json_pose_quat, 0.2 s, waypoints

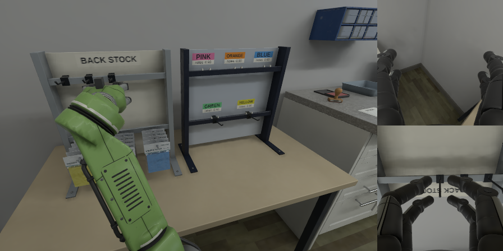R 636 173 357, 98 20 -9, -20 98 0, 22, tips 18 -19 147, 18 19 147, -18 19 147, -18 -19 147. L 325 587 371, 52 83 -20, 85 -48 21, 126, tips 18 74 147, 18 -74 147, -18 -74 147, -18 74 147. Base. Head -5 27. Camera 123 -5 506, 89 -8 -46, -9 -100 0
{"right": {"position": [0.636, 0.173, 0.357], "rotation": [0.671, -0.075, 0.734, 0.067], "gripper": 0.022, "thumb": [0.018, -0.019, 0.147], "index": [0.018, 0.019, 0.147], "middle": [-0.018, 0.019, 0.147], "ring": [-0.018, -0.019, 0.147]}, "left": {"position": [0.325, 0.587, 0.371], "rotation": [0.246, -0.634, -0.446, -0.581], "gripper": 0.126, "thumb": [0.018, 0.074, 0.147], "index": [0.018, -0.074, 0.147], "middle": [-0.018, -0.074, 0.147], "ring": [-0.018, 0.074, 0.147]}, "base": [0.000, 0.000, 0.000], "head": [-0.087, 0.472]}

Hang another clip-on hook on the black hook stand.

{"right": {"position": [0.645, 0.174, 0.357], "index": [0.018, 0.020, 0.147], "ring": [-0.018, -0.019, 0.146]}, "head": [-0.088, 0.474]}
